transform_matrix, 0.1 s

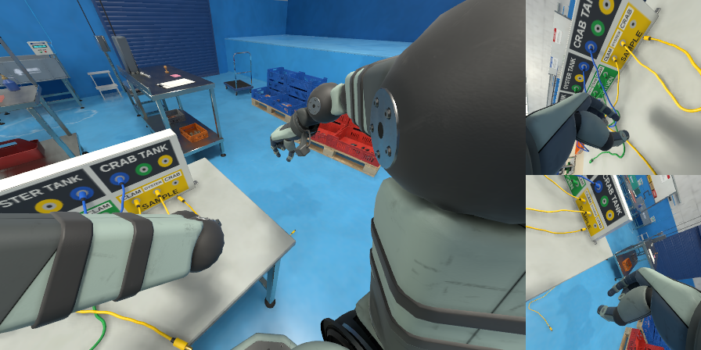R 470 -277 1077, 8 -19 -98, 90 43 -1, 11, tips 13 23 104, 13 56 105, 5 36 62, -9 34 55. L 397 98 943, -9 27 -96, -85 -53 -7, 11, tips 12 -23 104, 13 -56 106, 5 -37 62, -8 -34 55. Base. Head -27 41. Camera 128 -39 1370, 67 -34 -66, -45 -89 0
right matrix: -0.420 0.904 0.081 0.470 0.884 0.428 -0.191 -0.277 -0.207 -0.009 -0.978 1.077; gripper: 0.011; thumb: 0.013 0.023 0.104; index: 0.013 0.056 0.105; middle: 0.005 0.036 0.062; ring: -0.009 0.034 0.055
left matrix: 0.522 -0.848 -0.089 0.397 -0.807 -0.525 0.270 0.098 -0.276 -0.069 -0.959 0.943; gripper: 0.011; thumb: 0.012 -0.023 0.104; index: 0.013 -0.056 0.106; middle: 0.005 -0.037 0.062; ring: -0.008 -0.034 0.055
base: 0.000 0.000 0.000
head: -0.465 0.723

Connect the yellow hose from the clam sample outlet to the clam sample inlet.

right matrix: -0.420 0.904 0.081 0.470 0.883 0.428 -0.191 -0.277 -0.207 -0.009 -0.978 1.077; thumb: 0.012 0.022 0.104; index: 0.012 0.056 0.105; middle: 0.005 0.036 0.063
left matrix: 0.687 -0.704 -0.179 0.376 -0.657 -0.707 0.261 0.104 -0.310 -0.062 -0.949 0.931; ring: -0.008 -0.034 0.056
